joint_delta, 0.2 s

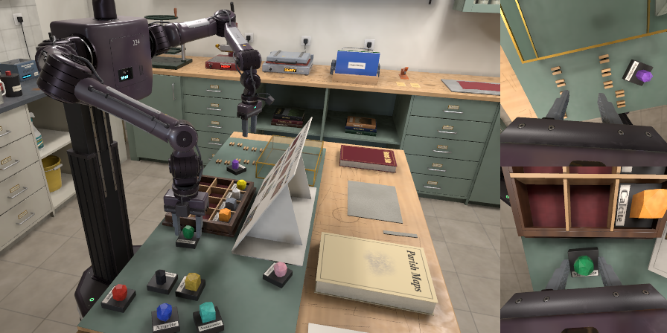R joints 96 41 -126 81 -59 9 25, 531 -295 44, -1 0 -100, 96 27 -1, 50. L joints 110 56 -126 108 -69 5 -50, 451 289 123, 0 0 -100, -15 -99 0, 50. Torso joints 817. Base. Camera 1021 -993 673, -36 82 -45, 91 41 2

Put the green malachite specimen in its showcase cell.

R500498501499499501501460
